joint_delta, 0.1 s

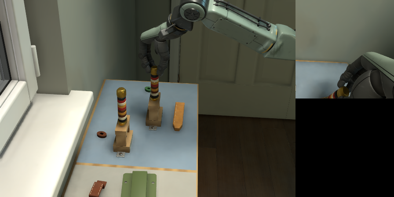R joints -26 -3 119 -26 -89 41, 510 120 186, 0 0 -100, 93 -37 0, 17, tips 17 37 148, 32 71 150, 6 75 150, -14 52 67. Torso joints 772. Camera 33 1152 813, 37 -76 -54, -90 -43 0

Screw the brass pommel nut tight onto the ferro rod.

R527487517553533418500t500501500i499500500m499501500r500500500
